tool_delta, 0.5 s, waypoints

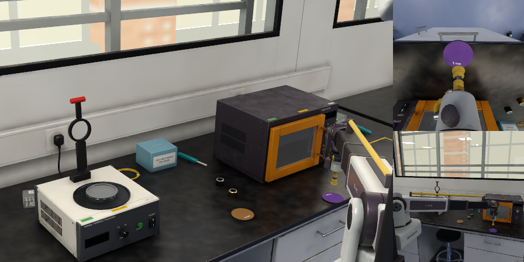R 536 892 1803, 0 100 0, -59 0 -81, 40. Camera 954, 2 37 93, 100 -6 0

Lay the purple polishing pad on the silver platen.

R504500553500500500460
